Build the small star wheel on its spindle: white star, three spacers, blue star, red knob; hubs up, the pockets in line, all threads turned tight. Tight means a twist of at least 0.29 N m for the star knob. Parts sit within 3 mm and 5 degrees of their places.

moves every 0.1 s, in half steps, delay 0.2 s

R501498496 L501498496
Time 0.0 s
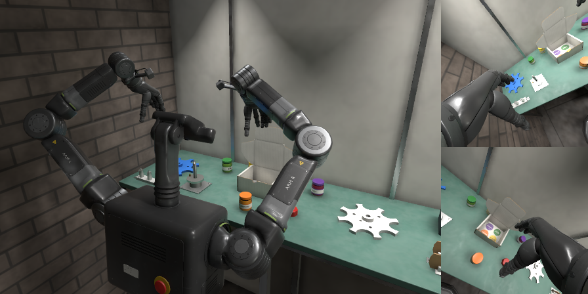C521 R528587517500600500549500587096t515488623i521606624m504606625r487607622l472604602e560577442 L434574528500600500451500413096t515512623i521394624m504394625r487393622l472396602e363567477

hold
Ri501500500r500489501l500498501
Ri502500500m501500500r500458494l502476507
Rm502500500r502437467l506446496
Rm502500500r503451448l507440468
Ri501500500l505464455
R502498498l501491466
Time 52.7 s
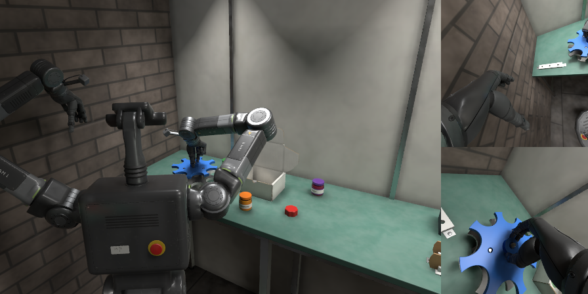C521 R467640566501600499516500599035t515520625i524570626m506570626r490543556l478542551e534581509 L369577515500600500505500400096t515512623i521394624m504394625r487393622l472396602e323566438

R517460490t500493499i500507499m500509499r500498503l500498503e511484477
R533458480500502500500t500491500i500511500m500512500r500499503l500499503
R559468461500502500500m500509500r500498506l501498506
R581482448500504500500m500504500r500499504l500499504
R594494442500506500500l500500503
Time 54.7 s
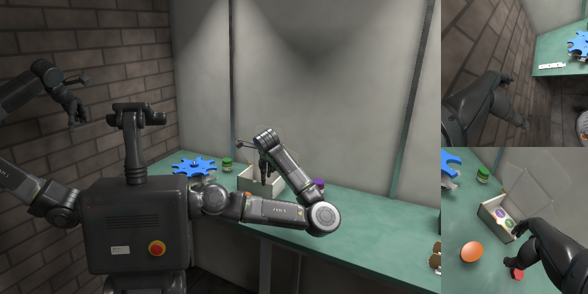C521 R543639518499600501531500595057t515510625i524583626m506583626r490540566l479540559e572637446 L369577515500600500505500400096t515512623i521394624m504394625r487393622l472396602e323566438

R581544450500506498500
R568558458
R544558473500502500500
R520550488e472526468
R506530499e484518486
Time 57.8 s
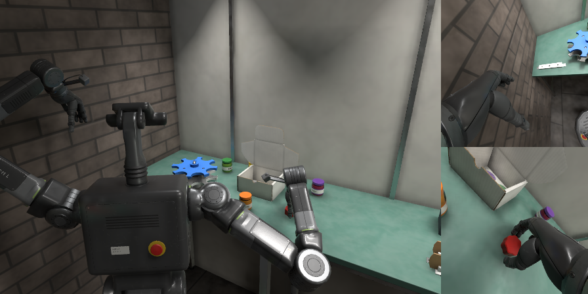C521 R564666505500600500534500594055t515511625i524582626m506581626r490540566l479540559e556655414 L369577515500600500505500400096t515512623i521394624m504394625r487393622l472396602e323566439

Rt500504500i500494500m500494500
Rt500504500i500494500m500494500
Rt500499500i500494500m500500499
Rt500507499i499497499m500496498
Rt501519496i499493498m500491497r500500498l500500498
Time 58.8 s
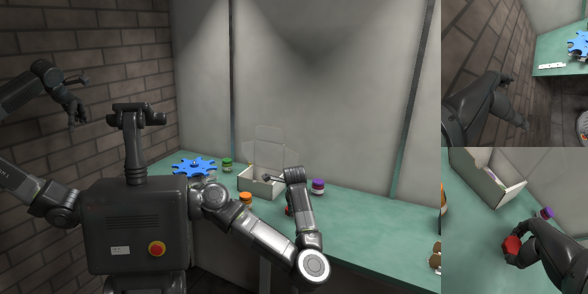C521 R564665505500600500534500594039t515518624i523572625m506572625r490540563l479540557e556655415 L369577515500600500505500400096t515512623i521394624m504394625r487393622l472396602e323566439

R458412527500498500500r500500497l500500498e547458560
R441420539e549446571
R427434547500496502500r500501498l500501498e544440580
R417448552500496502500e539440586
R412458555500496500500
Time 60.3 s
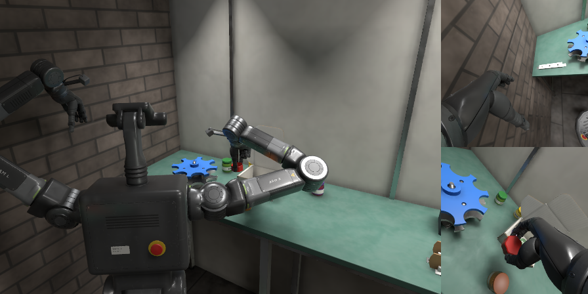C521 R511632538500600499525501597038t515518624i523572625m506571625r490543556l478542551e569610477 L369577515500600500505500400096t515512623i521394624m504394625r487393622l472396602e323566438

R408478557500496500500
R408480557502496500500t501529492m500486496
R408482557502494500500e431460570
R410490555502494502500e430466562
R412498555502496502500
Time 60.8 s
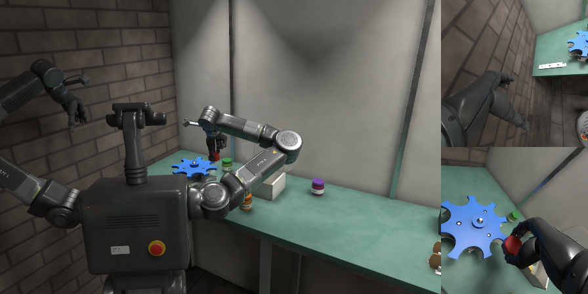C521 R487626553500600499521501598038t515518624i523572625m506572625r490543556l478542551e553597501 L369577515500600500505500400096t515512623i521394624m504394625r487393622l472396602e323566438

R428514545502496500500
R454526528
R478526513
R494512503500500502500
hold
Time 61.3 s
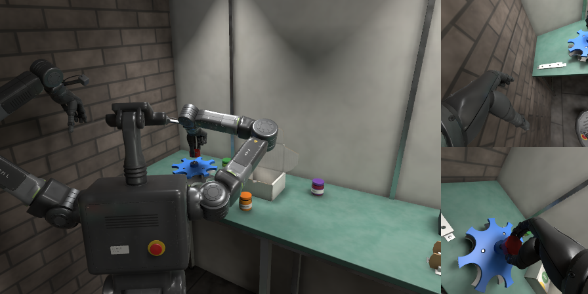C521 R467628565500600499517500598038t514518624i523572625m506572625r490543556l478542551e537592515 L368577515500600500505500400096t515512623i521394624m504394625r487393622l472396602e323566438

R502498498
hold
hold
hold
R502498496
R504498497
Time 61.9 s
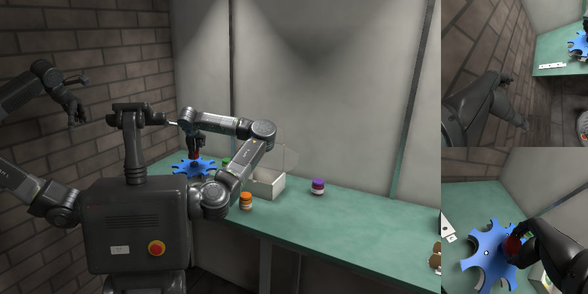C521 R466630566500600499517501598038t514518624i523572625m506572625r490543556l478542551e536593516 L369577515500600500505500400096t515512623i521394624m504394625r487393622l472396602e323566438

hold
hold
hold
R500504498502500502500
R499508496501500504500
R498512498501500504500
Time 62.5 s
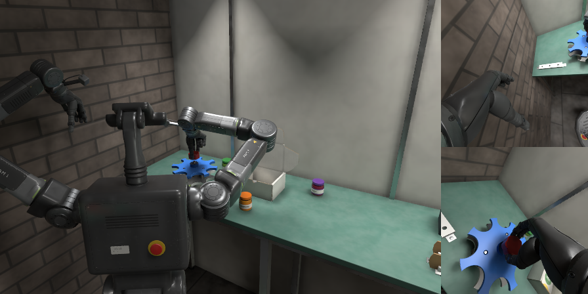C521 R466630566500600499517501598038t514518624i523572625m506572625r490543556l478542551e537593515 L369577515500600500505500400096t515512623i521394624m504394625r487393622l472396602e323566438

R500512500
R502514500
R502514498500504500500
R502508498500522500500
R500502498500544500500
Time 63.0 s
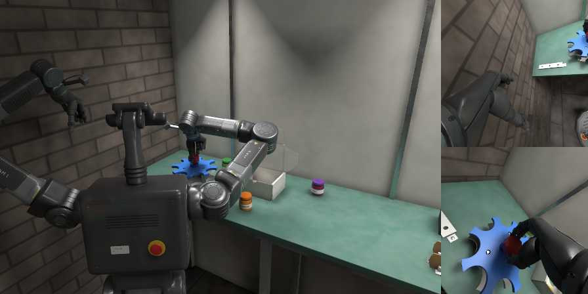C521 R466634566497600500518500598038t514518624i523572625m506572625r490543556l478542551e538595516 L369577515500600500505500400096t515512623i521394624m504394625r487393622l472396602e323566438

R500498498500568500500e443464521
R500498498500584500500e426434511
R501498496500592500500e411414499
R501498496500594500500t505528492m500484495e404414492
R501498496498594500500e397422487
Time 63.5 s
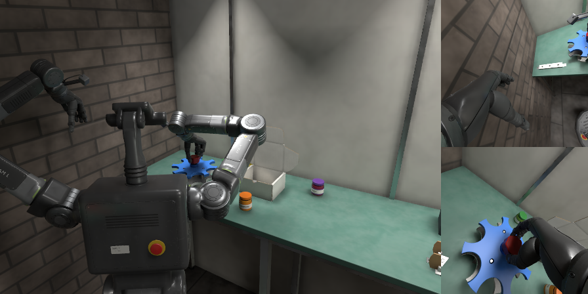C521 R466635566497600502564500577038t513519624i524572625m506572626r490543556l478542551e528588519 L369577515500600500505500400096t515512623i521394624m504394625r487393622l472396602e323565438

R502498498500592500500e403442490
R500498498500578500500
R500496498500562500500
R502496498500534500500
R502498498500512500500
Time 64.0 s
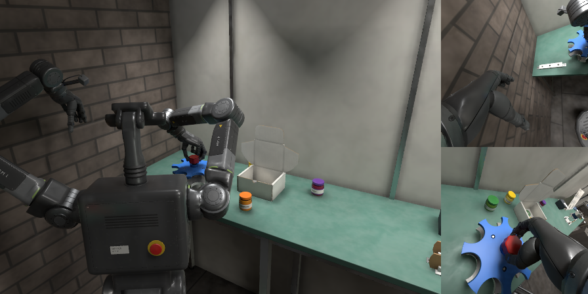C521 R467635566500600503599500510038t515519624i524572625m506572626r490543556l478542551e505573517 L368577515500600500505500400096t515512623i521394624m504394625r487393622l472396602e323565438

hold
hold
hold
R512496520500488502500t501515498i499492499m500492498
R523494537500478500500t499500500i500500501m500499500
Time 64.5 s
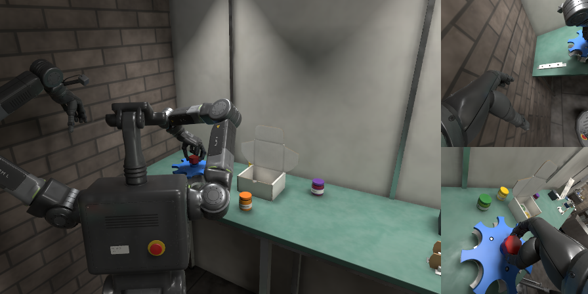C521 R467635566500600503600500500038t515519624i524572625m506572626r490543556l478542551e503574518 L368577515500600500505500400096t515512623i521394624m504394625r487393622l472396602e323566438

R553496545502472500500t502500500i500502500m500501500
R576498534500472500500t505502500i501506500m500503500e563498482
R579500496498470500500t501506499i500504499m500504500
R558498457498470500500i500504500m500504500
R512498435500468500500t490498500i500508501m500509500r500500503l500499502
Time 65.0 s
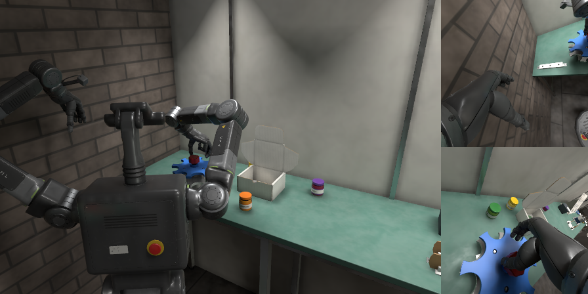C521 R476635573499600502598500520050t522509625i524573625m506573626r490543556l478542551e510575517 L368577516500600500505500400096t515512623i521394624m504394625r487393622l472396602e323565438

R465498443500468498500t488492500i500507500r500499504l501497503
R432500481500468498500t492487501r500498507l500498505
R424502525498468498500t497488500l500499503
R452502560498470500500t502492500i500501500r500501503l500500502
R488502579500470500500t506496500r500500502l501500502e484514518
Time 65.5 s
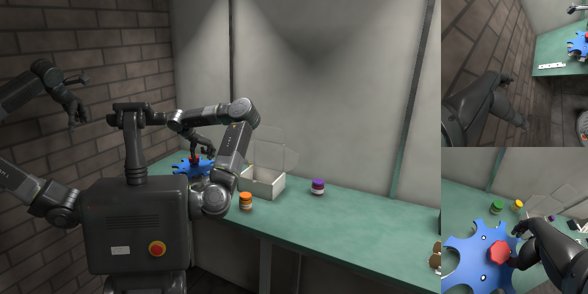C521 R473634564499600502589500545055t508512624i524582625m506583626r490541562l478539556e518572512 L369577514500600500505500400096t515512623i521394624m504394625r487393622l472396602e323565438

R532500565500472500500t507502501r500500502
R564500534500472500500t506507501l500500502
R568500491500470500500t500510500r500499501l500500502
R548500454500470498500t493512500r500499501
R505502432500468498500t490504500
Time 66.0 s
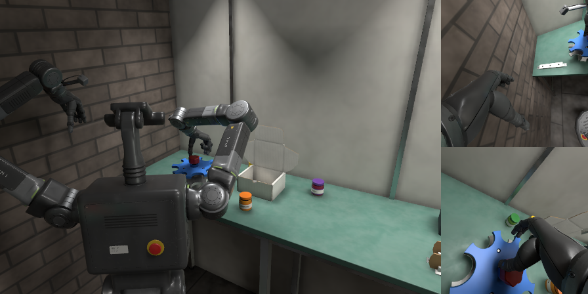C521 R474635578499600500575500566064t526504624i524582625m506583626r490541565l478539559e518575515 L368577515500600500505500400096t515512623i521394624m504394625r487393622l472396602e323565438

R460504436500466498500t488494501m500499500
R425504472500466498500t491487501
R417502518500470498500t496485501
R445500555500482500500t505489500
R487500573t510499501e473510523
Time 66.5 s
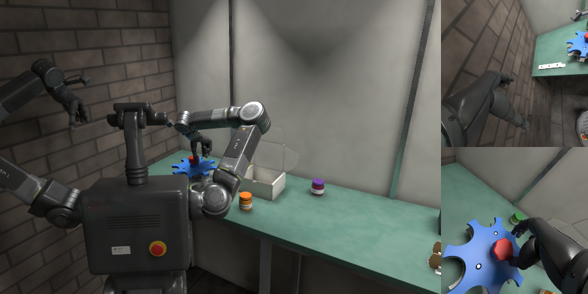C521 R471635567500600500555499584055t504512623i524582625m506582626r490540566l478539560e527575509 L370577514500600500505500400096t515512623i521394624m504394625r487393622l472396602e323566439

R537502559t510507501
R571502531t504510500
R576502486500500500500t498512500
R559502447t493509500
R514504425t490500501
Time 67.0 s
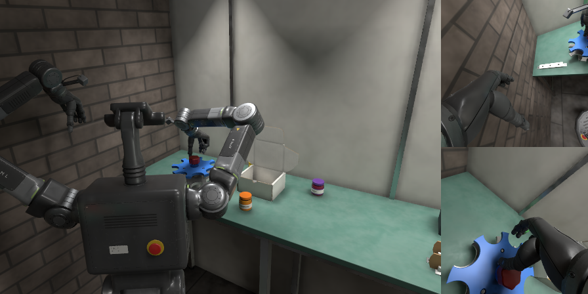C521 R472635580500600501551500586059t527508624i524582625m506582626r490540566l479539560e524577513 L368577515500600500505500400096t515512623i521394624m504394625r487393622l472396602e323565438

R467504429t488491501
R434504467t493487501e458480513
R424502510t499486501
R449502550t506491501
R489502569t511500501
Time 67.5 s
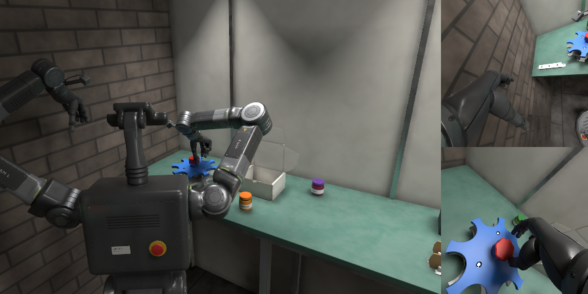C521 R470635568500600500550500587056t503511623i524582625m506582626r490540566l478539560e529575509 L370577514500600500505500400096t515512623i521394624m504394625r487393622l472396602e323566439

R538502561t510506501
R571502531t505511501
R574502485t498513500
R557502447t493510500
R514504425t489500500e528488469
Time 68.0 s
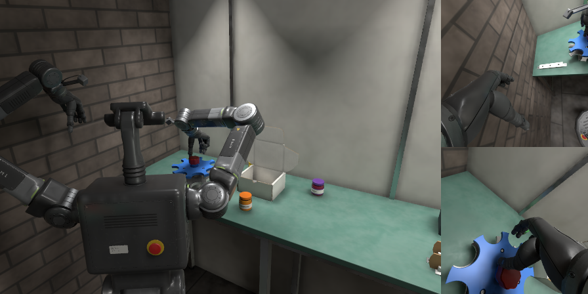C521 R472635580500600500550500586059t528508624i524582625m506582626r490540566l479539560e524578514 L368578515500600500505500400096t515512623i521394624m504394625r487393622l472396602e323565438

R469504429t488489501
R432504463t491483501
R422502508t497482501
R443502551t506487501
R480500576t511495502
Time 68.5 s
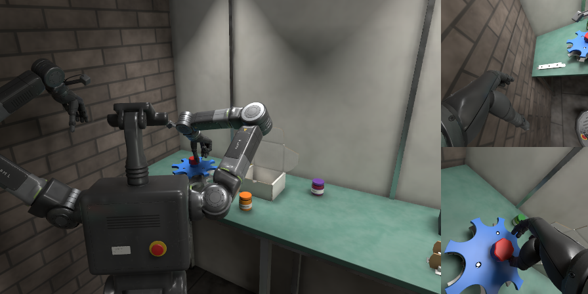C521 R471636568500600500550500587053t502514622i524582625m506582626r490540566l479539560e529575509 L370577514500600500505500400096t515512623i521394624m504394625r487393622l472396602e323566439

R534500567t515504502
R575500544t517514502e542512487
R585502497t506519501e563504468
R571502451t494520500e562496458
R526502423t485517501
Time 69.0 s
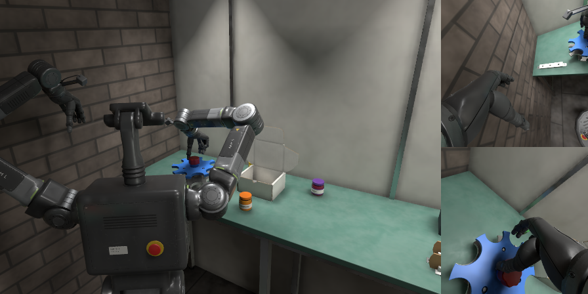C521 R471635580500600500550500587069t531498623i524582625m506582626r490540566l479539560e524578514 L367577515501600500505500400096t515512623i521394624m504394625r487393622l472396602e323566438

R490502420t470514503
R469502444t462504504
R464506465t459491505
R475510475t458481504
R490510470t460473503
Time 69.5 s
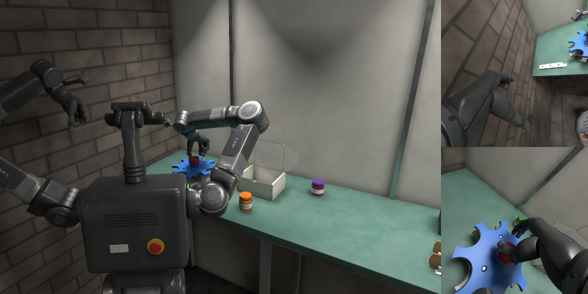C521 R469635569499600502552499585032t542535618i524582625m506582626r490540566l479539560e528575509 L368577516500600500505500400096t515512623i521394624m504394625r487393622l472396602e323565438

Rt461465503
R511510473t462460501
Rt481482497
Rt510502502
Rt518510503
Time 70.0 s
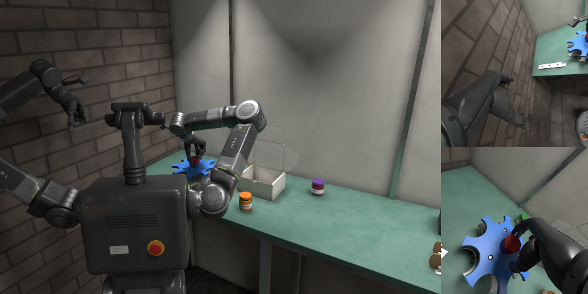C521 R467636564500600501551500586064t497503621i524582625m506582626r490540566l479539560e525574510 L369577514500600500504500400096t515512623i521394624m504394625r487393622l472396602e323565438

Rt515510502
Rt507505501
R498498498
R498498500
hold
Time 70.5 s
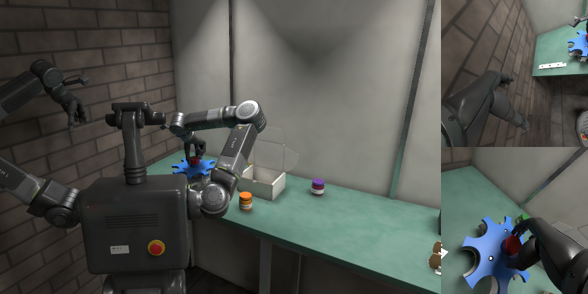C521 R466636565500600500550500587056t514511624i524582625m506582626r490540566l479539560e525574510 L368577515500600500505500400096t515512623i521394624m504394625r487393622l472396602e323565438

R500498500
hold
hold
Rt501502500i500497500m500497500
Rt501504500i500495500m500494500
Rt500504500i500495500
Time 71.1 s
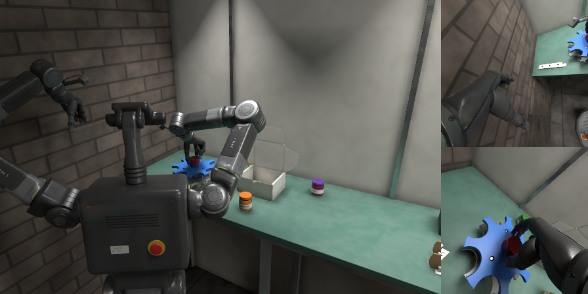C521 R466636566500600500550500587056t514511624i524582625m506582626r490540566l479539560e524574511 L369577515500600500505500400096t515512623i521394624m504394625r487393622l472396602e323565438

Rt500504500i500495500m500494499
Rt500504500i500495500m500499499
Rt500504500i500495500
Rt500504500i500501500
Rt500506499i500497499m500496499
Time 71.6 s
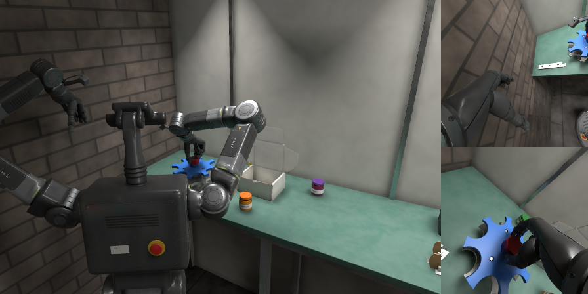C521 R466636566500600500550500587044t515517625i524574625m506577625r490540566l479539560e524574511 L369577515500600500505500400096t515512623i521394624m504394625r487393622l472396602e323565438

Rt502521495i499489498m500489497r500500498l500500498
Rt503534490i498481496m500482495r500500497l501500497
R500498500500504500500t504537487i498480495m500480494r500500497
R500498500500520500500t504538486i498479494m500479493r500500497l501501497
R500498500500542500500t504535488i497481495m499482494r500500497
R500498500500564500500t504531490i497483496m499483495r500500497l500500498e440484514
R500498500500578500500t504527492i497485497m499485496r500500497l500500498
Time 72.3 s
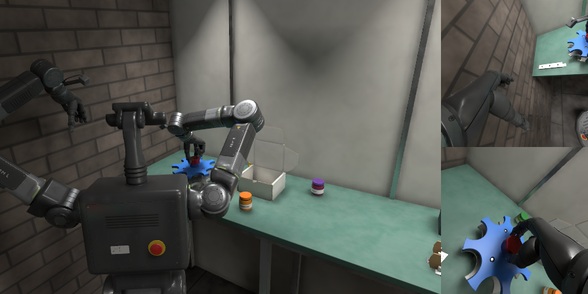C521 R466636566500600500558500582038t514520624i525573625m507575625r490540562l479540556e523574511 L369577515500600500505500400096t515512623i521394624m504394625r487393622l472396602e323565438

R500498498500586500500t505529492m500484496l500500498
R501498496500586500500t508532490i498482496m500482495r500501497l500501498
R501498496500574500500t507536487i498480494m500480493l500501498
R501498496500558500500t507537486i497479494m499479493
R501498496500534500500r499501499l500501499
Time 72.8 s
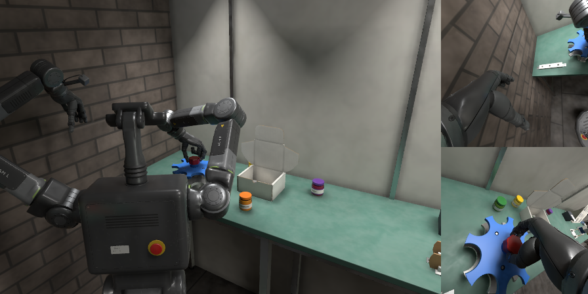C521 R466636566500600500597500526039t513521624i525573626m507576625r490541558l479540552e507572516 L369577515500600500505500400096t515512623i521394624m504394625r487393622l472396602e323566438

hold
hold
R499498494500516500500t510537487r500502499e486498500
R499498494500532500500
R499498496500548500500
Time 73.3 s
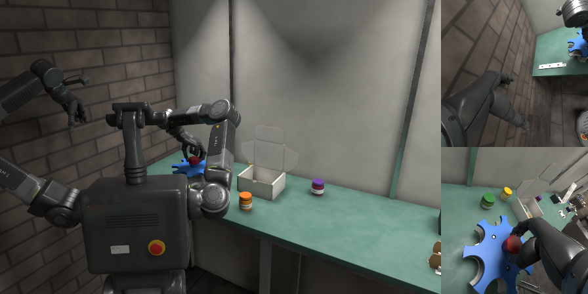C521 R466636566500600500600500505038t512521624i525573625m506576625r490542556l478541551e502574519 L369577515500600500505500400096t515512623i521394624m504394625r487393622l472396602e323566438

R499498496498556502500
R499498496498552502500
R499496494500542500500t512537486i496478494m499478493
R497496492500526500500e486502502
hold
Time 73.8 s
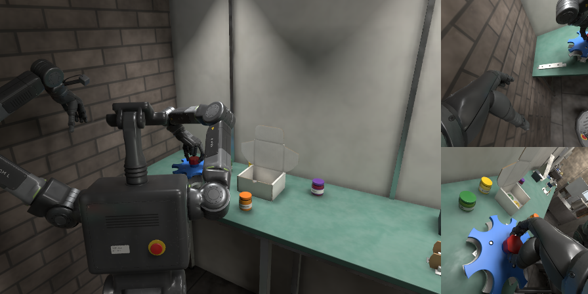C521 R466636567500600500594500466038t510522624i525573625m507577625r490543556l478542551e497577521 L369577515500600500505500400096t515512623i521394624m504394625r487393622l472396602e323566438

Rt515537486m498477492
hold
Rt516537486
R497496494t509520496i497489498m498488497
Rt499500500i500499500m500499500
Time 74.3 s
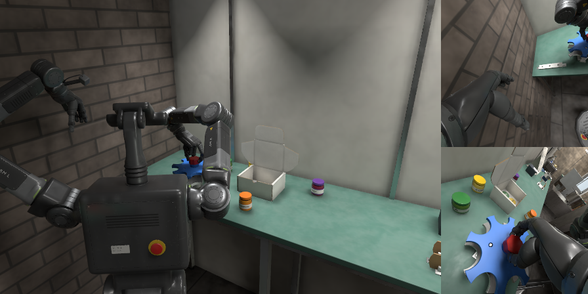C521 R466636566500600500591500459038t511521624i526572625m508577626r490543556l478542551e495577521 L369577515500600500505500400096t515512623i521394624m504394625r487393622l472396602e323566438

R497494494t499499500i500501500m500501500
Rt500499500i500501500m500501500
R499486496t500499500i499501500m500501500e493492495
R501474496t500498500i499501500m500501500e485480488
R499458492500496500500t502491500i498506499m499507499r500498504l500499501e485470478
